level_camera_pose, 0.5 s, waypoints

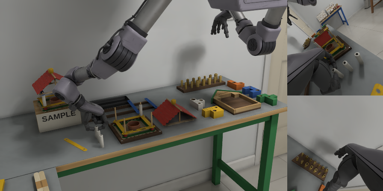R 394 311 1614, 0 100 0, -39 0 92, 96, tips 15 -12 123, 26 105 124, 5 106 125, -16 106 122, -40 102 103. L -223 592 1114, 0 100 0, -92 0 -38, 5, tips 15 -30 108, 22 -57 110, 5 -44 70, -11 -41 62, -27 -38 56. Base. Camera 628, -2 37 93, 100 5 0
R598578653500600500461500592096t500500500i500500500m500500500r500500500l500500500 L444648528500600500408500462005t500500500i500500500m500500500r500500500l500500500 B500500500

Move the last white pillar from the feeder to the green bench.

L444648528499600500408500461016t500506500i501489500m500500504r500500504l500500503
